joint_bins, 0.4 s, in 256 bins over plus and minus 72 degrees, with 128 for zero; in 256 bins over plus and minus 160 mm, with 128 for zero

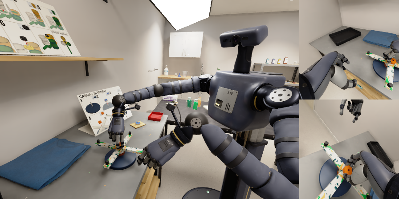R joints 78 23 -80 57 106 -64 -53, 651 -80 90, 0 -1 -100, 20 98 -1, 24, tips 16 27 124, 25 65 125, 7 67 125, -10 43 56, -22 41 51. L joints 41 39 -38 118 34 -82 80, 568 140 156, 17 -47 -86, -94 -35 0, 39, tips 15 -10 124, 15 -83 126, 6 -44 74, -10 -40 66, -22 -39 60. Torso joints 714. Camera 694 555 512, -28 -92 -28, -96 28 2

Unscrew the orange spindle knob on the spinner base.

128 123 131 118 130 119 113 73 128 109 133 130 137 131 128 138 131 128 128 128 128 128 128 128 128 128 128 128 128 128 102 128 128 128 128 128 128 128 128 128 128 128 128 128 128 128 128
